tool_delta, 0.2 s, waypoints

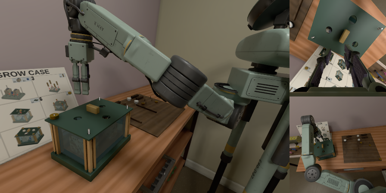R -200 155 461, 0 100 -1, 6 -1 -100, 37. Base. Camera 395, 4 34 94, 99 -11 0

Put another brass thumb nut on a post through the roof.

R534457511501500474500 B500500500
